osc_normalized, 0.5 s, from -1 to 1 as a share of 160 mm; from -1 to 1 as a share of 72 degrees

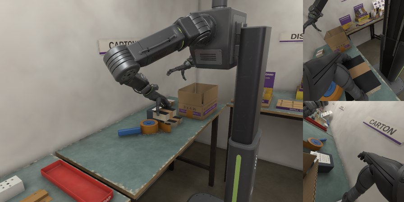R 442 -311 249, 21 25 -94, 61 72 33, 81, tips 13 -31 89, 18 110 90, 4 111 91, -11 111 88, -26 105 70. L 252 149 178, -36 4 -93, 1 100 4, 81, tips 12 16 101, 18 -94 102, 4 -93 104, -10 -94 99, -24 -89 85. Base. Camera -259 926 531, 58 -76 -30, -80 -59 -4

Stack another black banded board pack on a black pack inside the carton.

[0.001, -0.002, -0.001, 0.000, 0.000, 0.000, -1.00, 0.000, 0.000, 0.000, 0.000, 0.000, 0.000, 0.000, 0.000, 0.000, 0.000, 0.000, 0.000, 0.000, 0.000, 0.000, 0.016, -0.741, 0.323, 0.002, 0.001, -0.019, -1.00, 0.000, 0.000, 0.000, 0.000, 0.000, 0.000, 0.000, 0.000, 0.000, 0.000, 0.000, 0.000, -0.003, 0.022, 0.013, 0.000, 0.000, 0.000]
